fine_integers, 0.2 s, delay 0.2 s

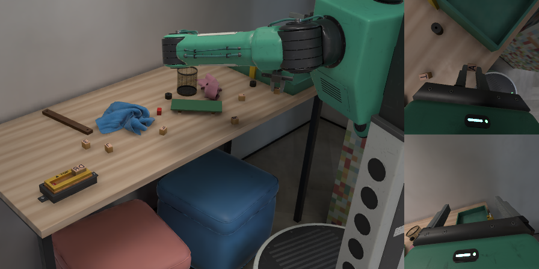R 635 -207 995, 96 27 -7, 26 -95 -14, 110. L 464 -3 795, 27 -26 -93, -70 -72 0, 21. Base. Camera -898 1064 1648, 74 -41 -53, -47 -88 4
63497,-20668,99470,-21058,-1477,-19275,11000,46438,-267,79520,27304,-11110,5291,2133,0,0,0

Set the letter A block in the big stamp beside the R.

63480,-20573,99512,-21071,-1490,-19282,11000,45667,9614,81902,26931,-11838,5123,7,-1,-15,-5
